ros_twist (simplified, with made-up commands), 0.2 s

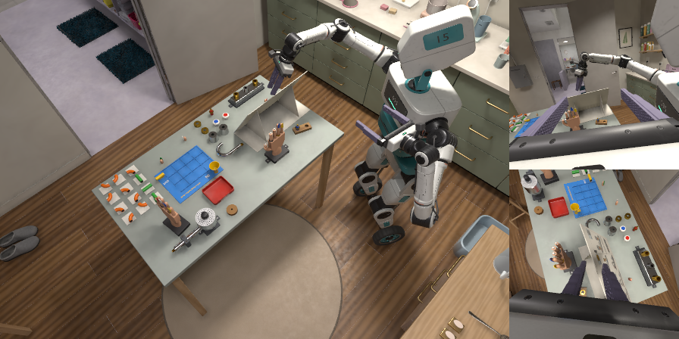R 645 -246 329, 40 4 -91, 9 -100 -1, 39. L 326 146 472, 38 -92 -11, -93 -38 -2, 128. Base. Camera 871 992 1526, -4 -56 -83, -98 18 -7

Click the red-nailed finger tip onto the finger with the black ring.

right_twist: {linear: {x: -0.002, y: -0.272, z: 0.004}, angular: {x: -0.01, y: 0.00, z: 0.08}}
right_gripper: {position: 0.039}
left_twist: {linear: {x: 0.000, y: 0.000, z: 0.000}, angular: {x: 0.00, y: 0.00, z: 0.00}}
left_gripper: {position: 0.128}
cmd_vel: {linear: {x: 0.000, y: 0.000}, angular: {z: 0.00}}
